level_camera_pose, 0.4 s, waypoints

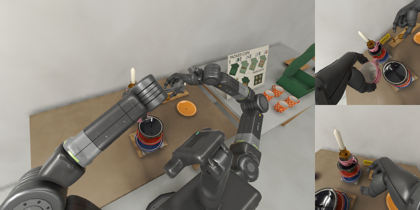R 111 537 554, -52 82 -25, -42 0 91, 32, tips 15 14 124, 15 79 125, 6 43 75, -10 40 66, -21 39 60. L -20 461 362, 0 100 0, 39 0 -92, 66, tips 15 -8 125, 24 -88 126, 7 -88 125, -10 -42 56, -22 -42 51. Base. Camera 786, 8 76 64, 99 -10 0
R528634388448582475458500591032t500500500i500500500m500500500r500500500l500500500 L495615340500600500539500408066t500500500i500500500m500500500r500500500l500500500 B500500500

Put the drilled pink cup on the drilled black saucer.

R528634388448582476458500591032i500499500l500500501 L509619349500600500532500405051t500484499i499509500m500508499r500501500l501500500
